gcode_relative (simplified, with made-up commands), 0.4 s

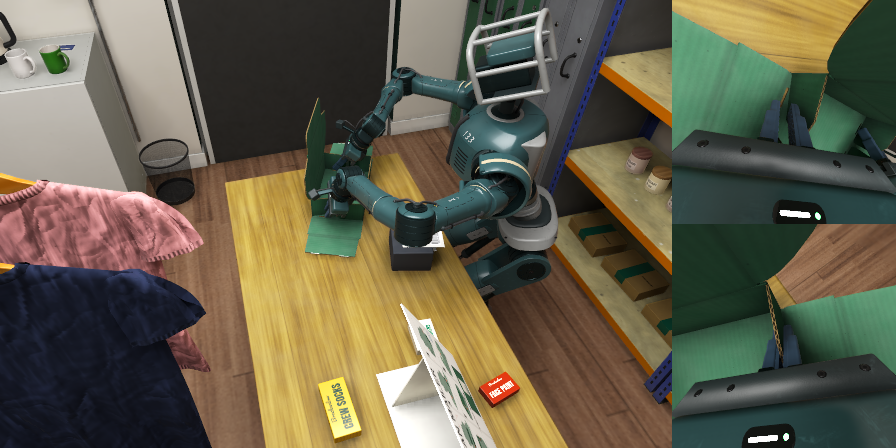R 520 -75 821, 58 0 -81, 1 -100 0, 2. L 504 169 836, 35 -27 -89, 21 -91 36, 13. Base. Camera 274 1269 1884, 13 -70 -70, -99 -17 -2

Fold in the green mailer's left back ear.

T1 G91 G1 X0.0 Y0.0 Z0.0 A0.0 B0.0 C0.0 S0.0
T2 G91 G1 X9.5 Y-27.1 Z-0.1 A11.1 B-5.5 C-7.3 S13.3
